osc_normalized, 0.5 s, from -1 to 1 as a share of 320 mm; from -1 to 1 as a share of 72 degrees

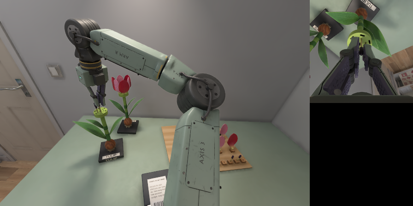R 587 345 347, 9 16 -98, -90 43 -1, 7. Base. Head 14 31. Camera 243 22 590, 83 21 -52, 24 -97 0

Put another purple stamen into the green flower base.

[0.002, 0.000, -0.031, 0.000, 0.000, 0.000, 0.93, 0.000, 0.000, 0.000, 0.000, 0.000]
